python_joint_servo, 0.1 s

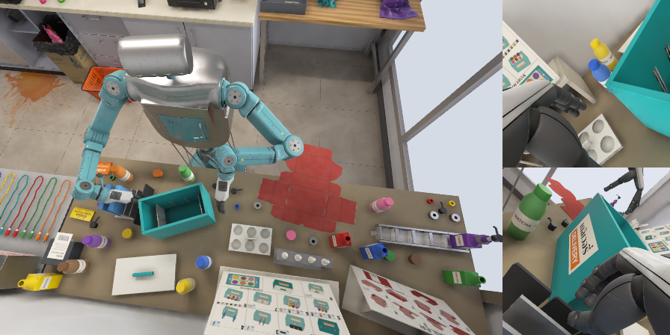R joints 37 37 -25 89 89 -85 -67, 462 -203 136, 1 18 -98, 1 98 18, 16, tips 15 31 124, 21 63 125, 4 62 125. L joints 49 54 -45 139 40 -96 63, 420 220 236, 0 0 -100, -100 0 0, 96, tips 15 12 123, 21 -106 124, 4 -106 125. Torso joints 326. Base. Camera 661 376 1205, -38 -5 -93, -12 99 -1
right.servo_j([0.649, 0.653, -0.444, 1.553, 1.551, -1.476, -1.166])
right.gripper.move(0.016)
right.move_thumb(0.015, 0.031, 0.124)
right.move_index(0.021, 0.063, 0.125)
right.move_middle(0.004, 0.062, 0.125)
left.servo_j([0.849, 0.949, -0.779, 2.426, 0.701, -1.679, 1.092])
left.gripper.move(0.096)
left.move_thumb(0.015, 0.012, 0.123)
left.move_index(0.021, -0.106, 0.124)
left.move_middle(0.004, -0.106, 0.125)
torso.move(0.326)
base.move(0.000, 0.000, 0.000)

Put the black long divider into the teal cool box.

right.servo_j([0.647, 0.652, -0.444, 1.549, 1.551, -1.475, -1.169])
right.move_middle(0.004, 0.063, 0.125)
